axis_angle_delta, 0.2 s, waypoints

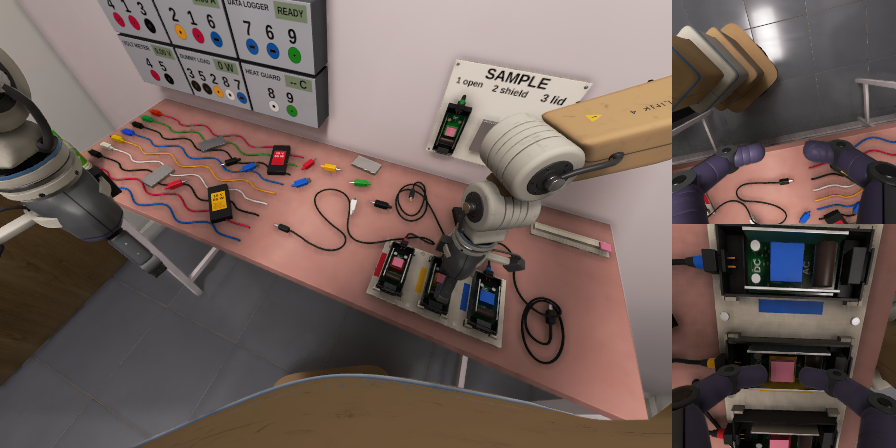R 287 -240 27, 0 -1 -100, -87 50 0, 27, tips 0 -22 130, 0 21 130. L 289 233 206, 0 0 -100, 64 77 0, 32, tips 0 25 130, 0 -24 131. Base. Head -6 54. Camera 89 -8 525, 58 -6 -81, -10 -99 0

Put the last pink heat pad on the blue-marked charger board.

right position: 0.0 -0.1 0.9; gripper: 2.7; thumb: 0.0 0.0 0.0; index: 0.0 0.0 0.0
left position: 0.0 0.0 0.0; gripper: 3.2; thumb: 0.0 0.1 0.0; index: 0.0 -0.1 0.0
base: 0.0 0.0 0.0
